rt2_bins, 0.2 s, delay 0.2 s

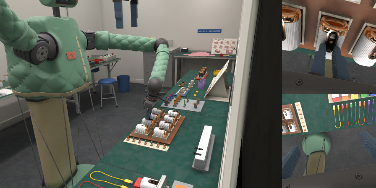R 675 -401 615, 0 0 -100, 0 -100 0, 110. L 596 27 72, -23 2 -97, -8 -100 0, 13. Camera 958 -1064 624, -33 89 -33, 94 34 -3

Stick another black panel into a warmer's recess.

0 128 128 128 128 128 128 0 128 128 128 128 128 128 190
